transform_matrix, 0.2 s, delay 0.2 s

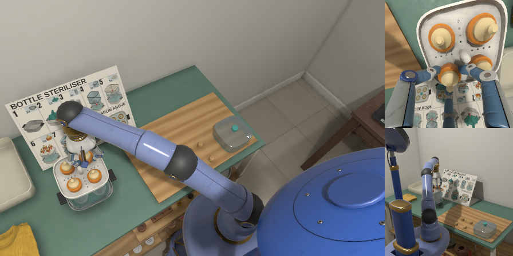R 518 357 199, 1 0 -100, 71 70 1, 40, tips 0 -26 146, 25 15 146, -25 14 146. Base. Camera 2 428 1111, 38 -42 -82, -57 -81 14
matrix: -0.703 0.711 0.007 0.518 0.711 0.703 0.001 0.357 -0.005 0.006 -1.000 0.199; gripper: 0.040; thumb: 0.000 -0.026 0.146; index: 0.025 0.015 0.146; middle: -0.025 0.014 0.146
base: 0.000 0.000 0.000

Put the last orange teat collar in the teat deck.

matrix: -0.703 0.711 0.008 0.518 0.711 0.703 0.001 0.356 -0.005 0.006 -1.000 0.182; gripper: 0.025; thumb: 0.000 -0.007 0.138; index: 0.001 0.000 0.134; middle: 0.000 0.001 0.134
